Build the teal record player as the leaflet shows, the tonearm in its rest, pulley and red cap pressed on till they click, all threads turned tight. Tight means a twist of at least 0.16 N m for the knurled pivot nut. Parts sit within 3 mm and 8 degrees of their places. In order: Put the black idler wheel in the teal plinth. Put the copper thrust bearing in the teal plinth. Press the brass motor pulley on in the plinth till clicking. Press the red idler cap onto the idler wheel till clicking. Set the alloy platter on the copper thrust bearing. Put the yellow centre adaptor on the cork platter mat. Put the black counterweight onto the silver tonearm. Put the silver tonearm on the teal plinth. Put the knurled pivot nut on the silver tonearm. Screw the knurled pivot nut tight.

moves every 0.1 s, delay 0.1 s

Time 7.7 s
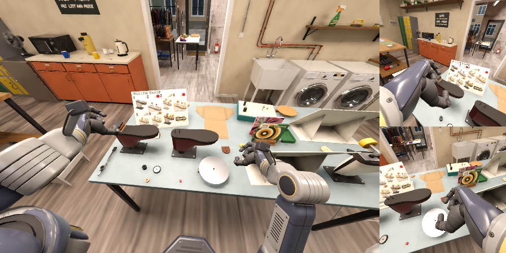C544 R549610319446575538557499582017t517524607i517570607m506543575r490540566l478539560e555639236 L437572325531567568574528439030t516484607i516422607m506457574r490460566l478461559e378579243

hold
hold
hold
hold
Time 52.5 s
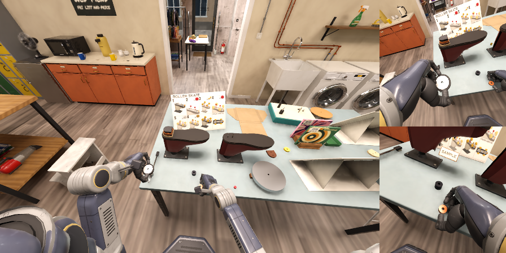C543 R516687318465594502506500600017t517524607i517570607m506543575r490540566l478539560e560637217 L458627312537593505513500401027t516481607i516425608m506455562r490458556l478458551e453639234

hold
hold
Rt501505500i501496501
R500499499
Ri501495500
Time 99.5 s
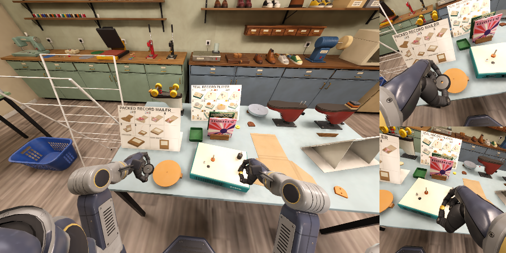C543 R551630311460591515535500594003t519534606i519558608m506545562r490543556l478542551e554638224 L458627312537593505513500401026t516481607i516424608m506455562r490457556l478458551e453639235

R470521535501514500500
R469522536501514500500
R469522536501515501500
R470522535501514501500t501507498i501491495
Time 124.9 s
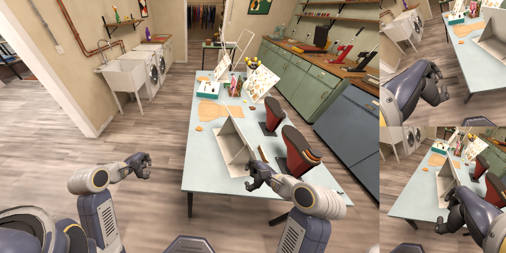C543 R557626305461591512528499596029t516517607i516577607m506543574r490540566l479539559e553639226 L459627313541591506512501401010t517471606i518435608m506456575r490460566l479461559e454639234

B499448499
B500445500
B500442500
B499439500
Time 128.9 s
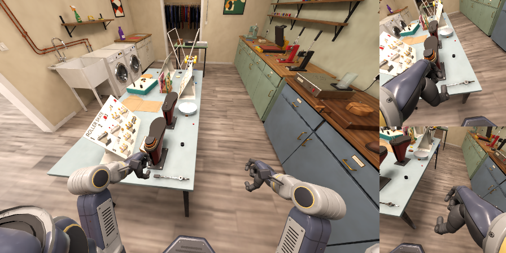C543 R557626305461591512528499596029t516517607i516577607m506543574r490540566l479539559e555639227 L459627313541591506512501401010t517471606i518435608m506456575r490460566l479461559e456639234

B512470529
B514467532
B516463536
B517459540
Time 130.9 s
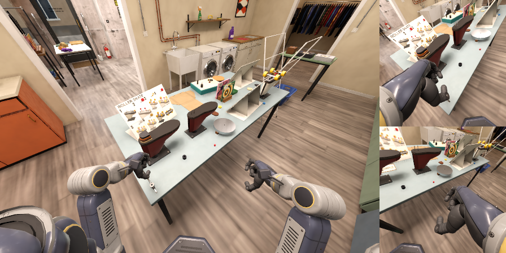C543 R557626305461591512528500596029t516517607i516577607m506543574r490540566l479539559e552639226 L459627313540591506513501401010t517471606i518435608m506456575r490460566l479461559e453639234

B530434566
B530435565
B529436563
B528437562
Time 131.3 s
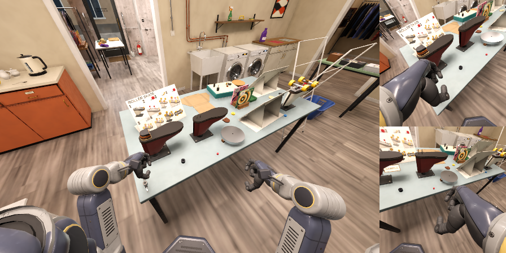C543 R557626305461591512528500596029t516517607i516577607m506543574r490540566l479539559e556639229 L459627313540591506513501401010t517471606i518435608m506456575r490460566l479461559e457639234

B528438560
B527440558
B525443556
B524446554
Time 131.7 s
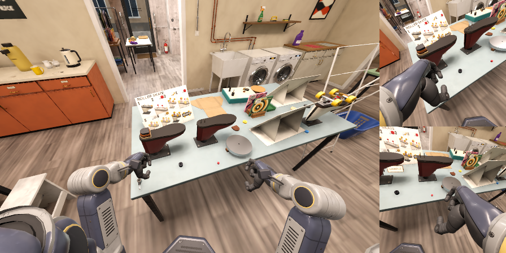C543 R556626305461591512528500596029t516517607i516577607m506543574r490540566l479539559e555639228 L459627313540591506513501401010t517471606i518435608m506456575r490460566l479461559e456639234

B523448551
B521451548
B519454545
B518458541
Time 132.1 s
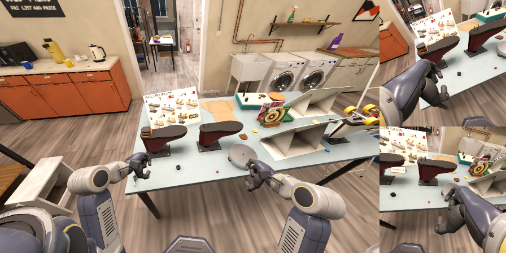C543 R557626305461591512528500596029t516517607i516577607m506543574r490540566l479539559e554639228 L459627313540591506513501401010t517471606i518435608m506456575r490460566l479461559e455638234

B517461538
B515465534
B513469531
B511473527
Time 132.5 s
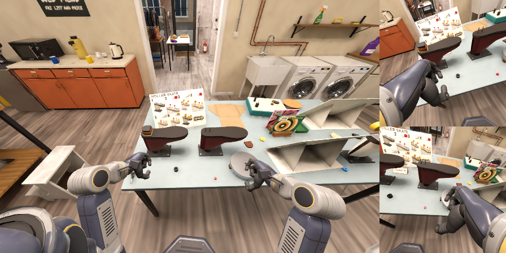C543 R556626305461591512528500596029t516517607i516577607m506543574r490540566l479539559e553639227 L459627312540591506513501401010t517471606i518435608m506456575r490460566l479461559e454638234

B509476522
B508481518
B506485514
B504490510
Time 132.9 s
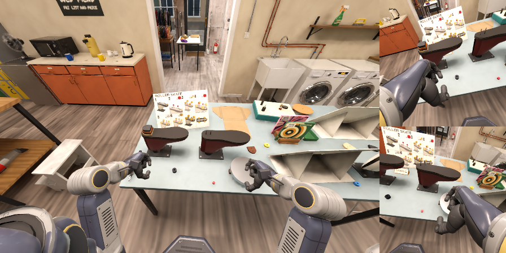C543 R556626305461591512528500596029t516517607i516577607m506543574r490540566l479539559e552639226 L459627312540591506513501401010t517471606i518435608m506456575r490460566l479461559e454638234

B502494506
hold
hold
hold
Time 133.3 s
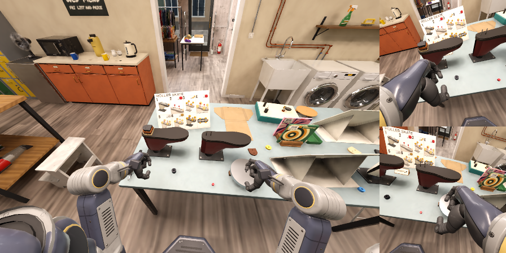C543 R557626305461591512528500596029t516517607i516577607m506543574r490540566l479539559e552639226 L459627312540591506513501401010t517471606i518435608m506456575r490460566l479461559e453638234

hold
hold
L510505499500502500500
L520510498500504500500
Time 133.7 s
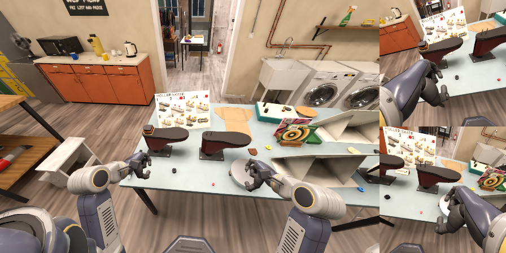C543 R557626305461591512528500596029t516517607i516577607m506543574r490540566l479539559e553639226 L459627313541591506513501401010t517471606i518435608m506456575r490460566l479461559e454638234

L531516497500506500500
L538520497500508501500
L542522498500508501500
L543522498501508500500
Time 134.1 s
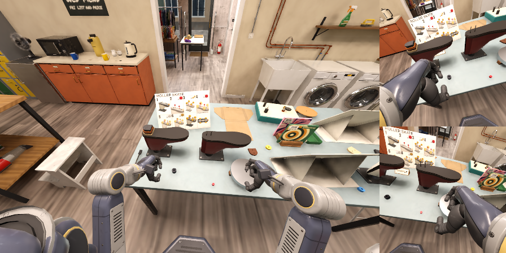C543 R557626305461591512528500596029t516517607i516577607m506543574r490540566l479539559e552639226 L474635312540592501502500400010t517471606i518435608m506456575r490460566l479461559e455637224

L543523498501509500500
L543523498500509500500
L543523497500508500500
L543523497501508500500
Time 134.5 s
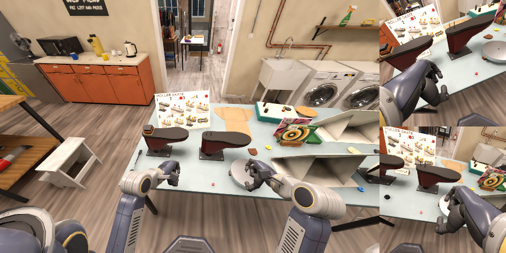C543 R557626305461591512528500596029t516517607i516577607m506543574r490540566l479539559e552639226 L491644312540592496490500401010t517471606i518435608m506456575r490460566l479461559e454636221

L543523498501509500500
L543522498500509500500
L542522498500508500500
L542523499500508500500
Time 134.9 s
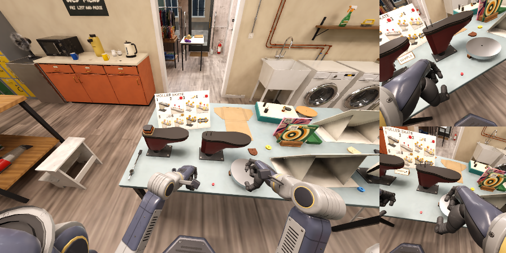C543 R557626305461591512528500596029t516517607i516577607m506543574r490540566l479539559e552639226 L512656311538592490475500403010t517471606i518435608m506456575r490460566l479461559e449638229

L541524500500509500500
L537525502500508500500
L527528508500505500500
L516530513
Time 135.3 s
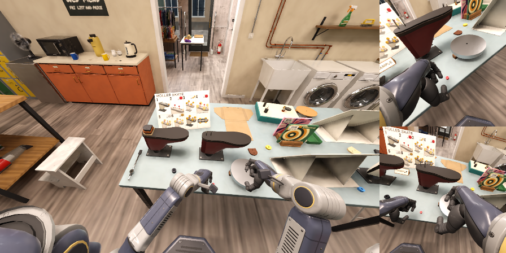C543 R557626305461591512528500596029t516517607i516577607m506543574r490540566l479539559e552639226 L529667311535592485463499407010t517471606i518435608m506456575r490460566l479461559e446639243

L509525513
L504518511501499499500
L501509506
hold
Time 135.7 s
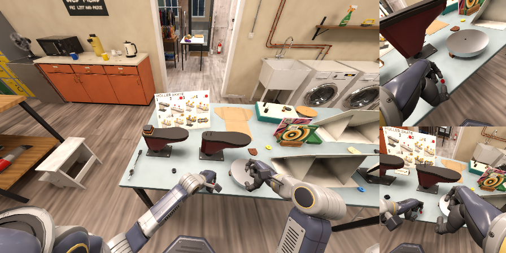C543 R557626305461591512528500596029t516517607i516577607m506543574r490540566l479539559e552638226 L533678316536592485463500407010t517471606i518435608m506456575r490460566l479461559e446639247

hold
hold
L500506504
L502513508
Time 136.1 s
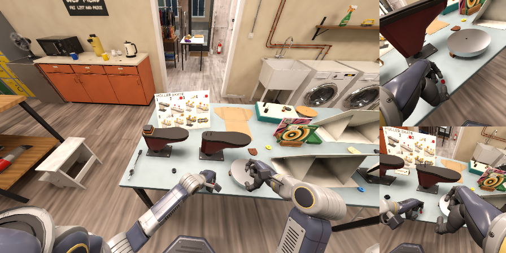C543 R557626305461591512528500596029t516517607i516577607m506543574r490540566l479539559e552638226 L533678317536592486463500407010t517471606i518435608m506456575r490460566l479461559e446639248

L503516509
L502515508
L501513504
L500509500
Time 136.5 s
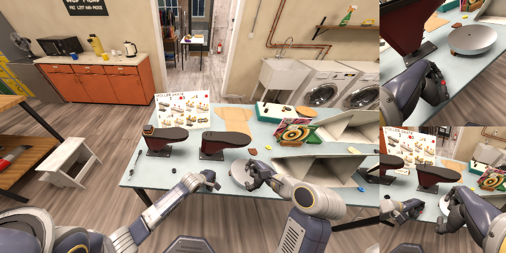C543 R557626305461591512528500596029t516517607i516577607m506543574r490540566l479539559e552638226 L534685321536592485463500407010t517471606i518435608m506456575r490460566l479461559e447638252

L499505499
hold
hold
hold
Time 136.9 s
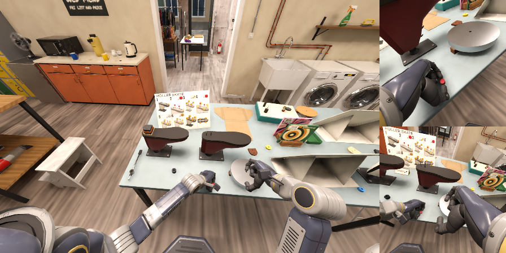C543 R557626305461591512528500596029t516517607i516577607m506543574r490540566l479539559e552638226 L534687321536592486463500407010t517471606i518435608m506456575r490460566l479461559e447638252

Lt500495500i500505500
hold
Li500505500
Li501505500
Lt500502500i500501500
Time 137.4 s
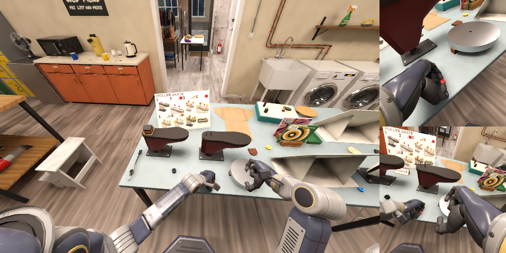C543 R557626305461591512528500596029t516517607i516577607m506543574r490540566l479539559e552638226 L534687321536592486463500407003t517466606i518440608m506456575r490460566l479461559e447638252

Lt501500499i501503498m500500499
Lt501496497i501505496m500500497r500500497l500500498
Lt501494496i501506496l501500497
Lm500500497r500500497
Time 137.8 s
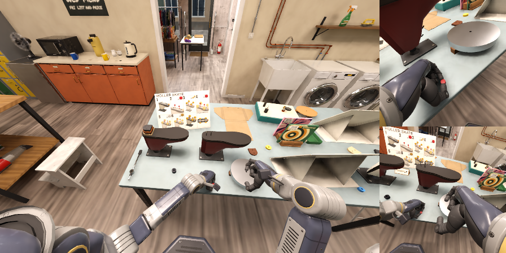C543 R557626305461591512528500596029t516517607i516577607m506543574r490540566l479539559e552639226 L534687321536592486463500407003t518466605i519442607m506456573r490460564l479461558e447638252

Lt500493498i501507498m500500497r500500497l501499497
Lt500494498m500500497r500500497
Lm500500497r500500497l500500498
Lt501492497i502508496m500500497r500500497l500500498
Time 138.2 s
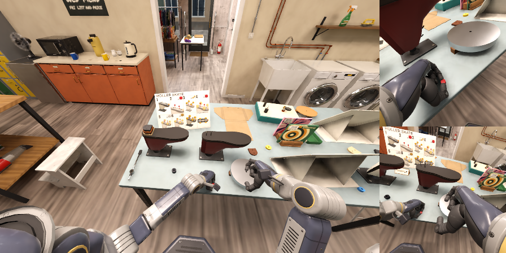C543 R557626305461591512528500596029t516517607i516577607m506543574r490540566l479539559e552638226 L534687321536592486463500407002t517466606i518442608m507456569r490460560l479460555e447638252

L500497499
L500491499m500500497r500499498l500499498
L499483497
L498475495m500500497r499499498l500499498
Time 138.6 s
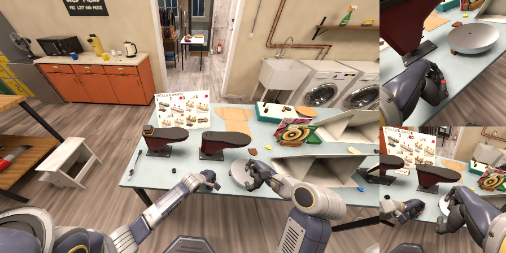C543 R557626305461591512528500596029t516517607i516577607m506543574r490540566l479539559e552638226 L534683321536592486463500407002t518466606i519442608m507456565r491459558l479460552e447638251

L492469494500499500500
L484464493500498500500
L473465493500495500500m500499499r500498499l500499499
L463470495500493500500
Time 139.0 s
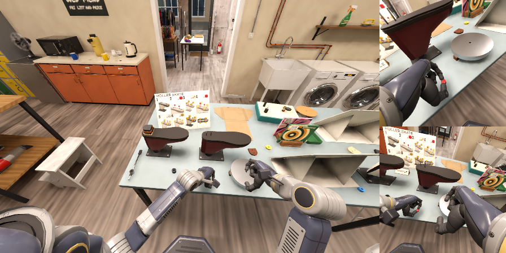C543 R557626305461591512528500596029t516517607i516577607m506543574r490540566l479539559e552638226 L529670318537592487466500406002t518466606i519442608m507456563r490459557l478459551e446639247

L458473495499492500500
L456474496499492500500
L456474496500492500500
L456474496500492500500
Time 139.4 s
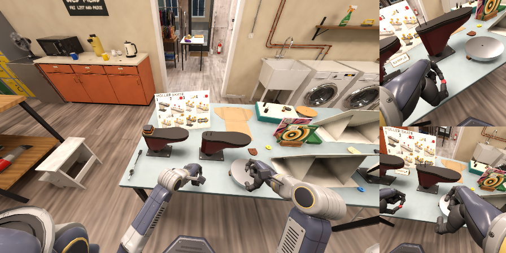C543 R557626305461591512528500596029t516517607i516577607m506543574r490540566l479539559e552639226 L509657317539592492479500402002t518466606i519442608m507455563r490457556l478458550e449638230

L456474496500491500500e512497482
L456474496500491501500e512497487
L456474496499492501500
L456474496499492500500
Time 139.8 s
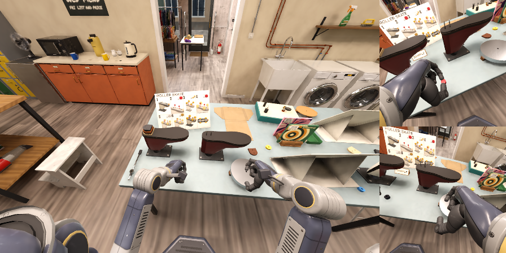C543 R557626305461591512528500596029t516517607i516577607m506543574r490540566l479539559e552639226 L490645315539592497492500400002t518466606i519442608m507455563r490457556l478458550e454637224

L456474496500492500500
L456473496500492500500
L457474496500492500500
L459475496500492500500
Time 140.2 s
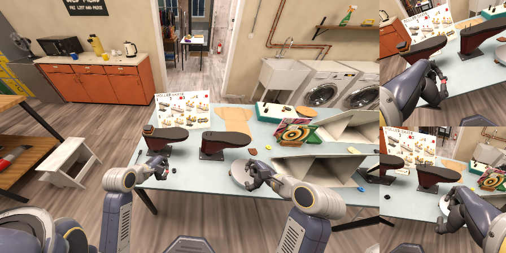C543 R557626305461591512528500596029t516517607i516577607m506543574r490540566l479539559e552639226 L471634314540592502505500400002t518466606i519442608m507455563r490457556l478458550e455637228

L465479496500493501500
L474485497499495501500
L485491498499497500500
L494496499
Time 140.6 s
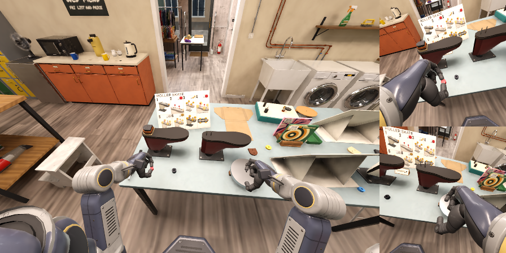C543 R557626305461591512528500596029t516517607i516577607m506543574r490540566l479539559e553639226 L459627313539592505513500401002t518466606i519442608m507455563r490457556l478458550e453639235

hold
hold
hold
B499502498
B498506494
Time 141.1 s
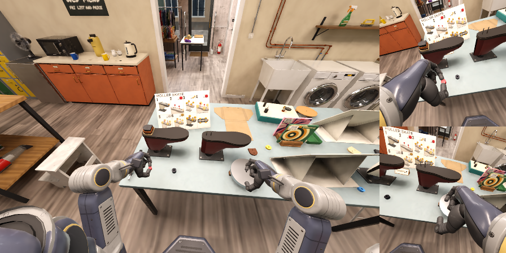C543 R557626305461591512528500596029t516517607i516577607m506543574r490540566l479539559e552639226 L459627313539592505513500401002t518466606i519442608m507455563r490457556l478458550e453639235

B496511489
B494516485
B492521481
B491525477
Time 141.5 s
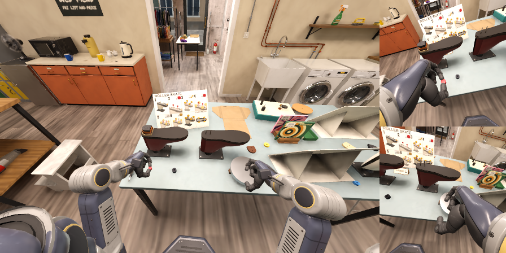C543 R556626305461591512528500596029t516517607i516577607m506543574r490540566l479539559e553638226 L459627313539592505513500401002t518466606i519442608m507455563r490457556l478458550e453639235

B490529472
B489533468
B487537464
Lt502493497 B486540461
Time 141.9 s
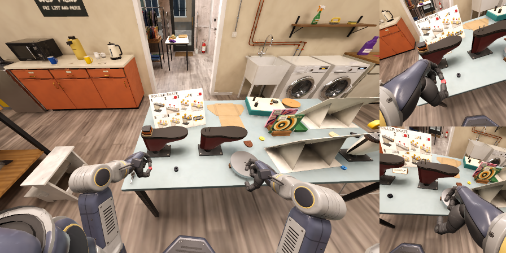C543 R556626305461591512528500596029t516517607i516577607m506543574r490540566l479539559e554639227 L459627313539592505513500401002t518466606i519442608m507455563r490457556l478458550e454639235

B485544458
B484548454
B483552450
B482555448
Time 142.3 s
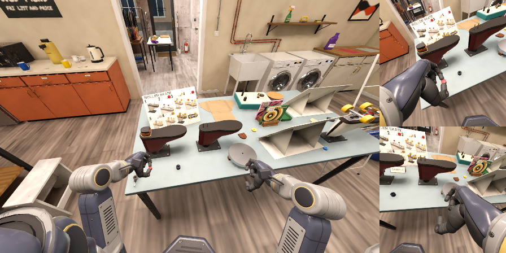C543 R556626305461591512528500596029t516517607i516577607m506543574r490540566l479539559e555639228 L459627313539592505513500401002t519466606i520442608m507455563r490457556l478458550e455639235

B481558446
B480560443
B480562440
B480564438
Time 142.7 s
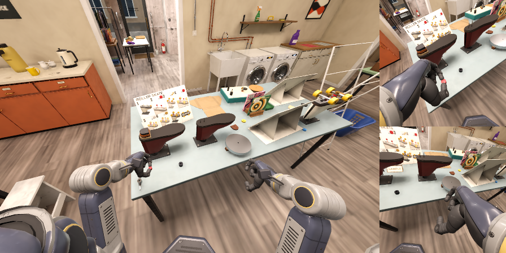C543 R557626305461591512528500596029t516517607i516577607m506543574r490540566l479539559e555639229 L459627313539592505513500401002t519466606i520442608m507455563r490457556l478458550e455639235

B479566437
B478568436
B478569435
B478570433
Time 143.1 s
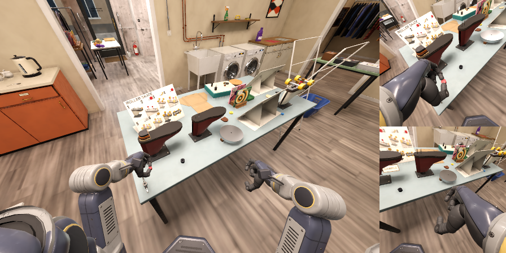C543 R557626305461591512528499596029t516517607i516577607m506543574r490540566l479539559e552639226 L459627313539592505513500401002t519466606i520442608m507455563r490457556l478458550e452639236

B478571433
B478571433
B478571433
B478570433
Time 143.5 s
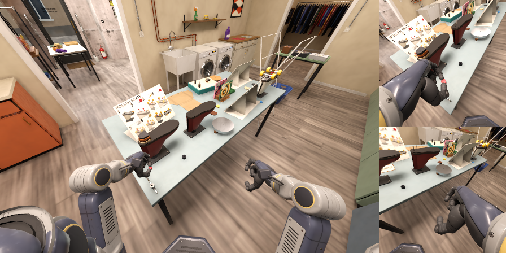C543 R557626305461591512528499596029t516517607i516577607m506543574r490540566l479539559e552639226 L459627313539592505513500401002t519466606i520442608m507455563r490457556l478458550e452639236

B478570433
B478569434
B478567436
B479566438
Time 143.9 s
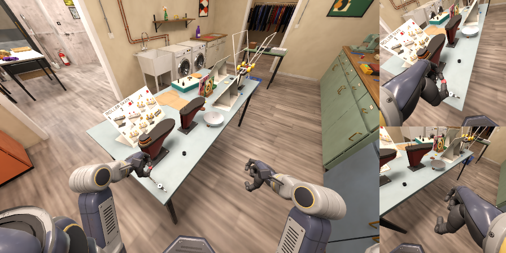C543 R557626305461591512528499596029t516517607i516577607m506543574r490540566l479539559e553639227 L459627313539592505513500401002t519466606i520442608m507455563r490457556l478458550e453639236

B480564439
R500500500 B480562441
B481559443
B482557446
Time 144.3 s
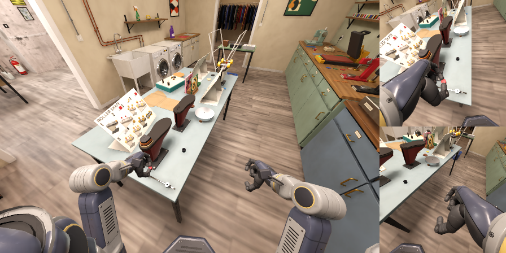C543 R557626305461591512528499596029t516517607i516577607m506543574r490540566l479539559e556639228 L459627313539592505513500401002t519466606i520442608m507455563r490457556l478458550e456639236

B482554449
B483551452
B484547454
B485544458
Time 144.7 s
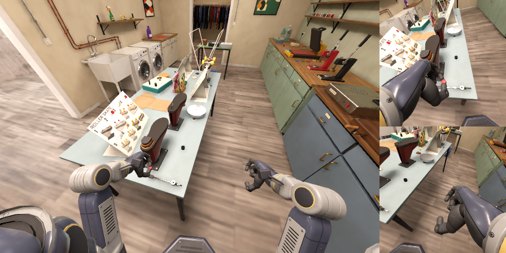C543 R557626305461591512528499596029t516517607i516577607m506543574r490540566l479539559e555639228 L459627313539592505513500401002t519466606i520442608m507455563r490457556l478458550e455639236

B486540462
B488536465
B489532469
B490528473
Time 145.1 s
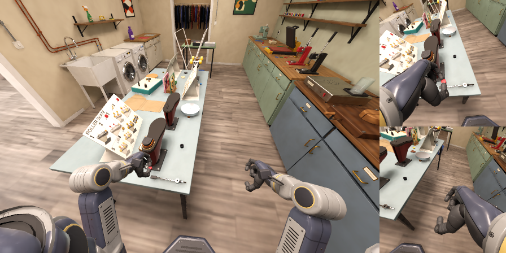C543 R557626305461591512528499596029t516517607i516577607m506543574r490540566l479539559e553639226 L459627313539592505513500401002t519466606i520442608m507455563r490457556l478458550e453639236

B491523478
B493519482
B495515486
B496510490
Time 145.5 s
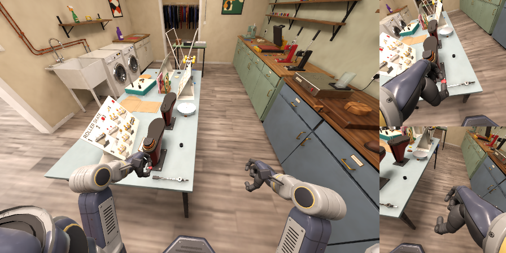C543 R557626305461591512528499596029t516517607i516577607m506543574r490540566l479539559e553639226 L459627313539592505513500401002t519466606i520442608m507455563r490457556l478458550e453639236

B498505495
B500502498
L502499499 B500504500
B500509500
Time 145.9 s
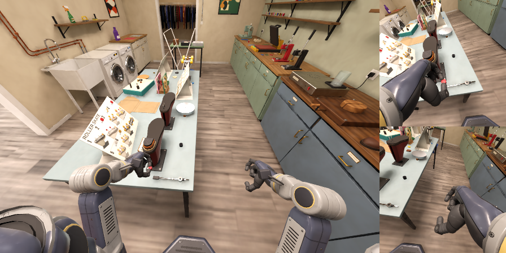C543 R557626305461591512528500596029t516517607i516577607m506543574r490540566l479539559e553639226 L459627313539592505513500401002t519466606i520442608m507455563r490457556l478458550e453639235

B500514500
B500519500
B500525500
B500530500
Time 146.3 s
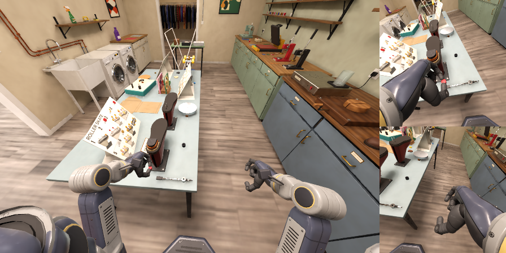C543 R556626305461591512528500596029t516517607i516577607m506543574r490540566l479539559e552639226 L459627313539592505513500401002t519466606i520442608m507455563r490457556l478458550e452639235

B500533500
B500537500
B500542500
B500546500
